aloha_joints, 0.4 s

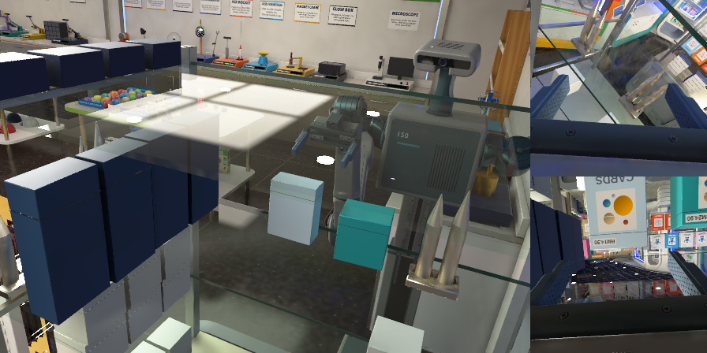R joints 56 -11 126 -14 -112 -8, 620 -205 147, 94 -4 -34, 4 100 -2, 110. L joints 35 103 100 -113 67 65, 503 697 273, 81 47 -36, 59 -69 43, 110. Torso joints 937. Camera 1505 61 486, -84 -38 -40, -43 90 5
[0.610, 1.800, 1.753, -1.975, 1.163, 1.141, 1.00, 0.985, -0.185, 2.207, -0.238, -1.953, -0.136, 1.00, 0.937]

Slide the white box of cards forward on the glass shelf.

[0.616, 1.795, 1.753, -1.978, 1.168, 1.137, 1.00, 0.985, -0.190, 2.207, -0.244, -1.954, -0.139, 1.00, 0.937]
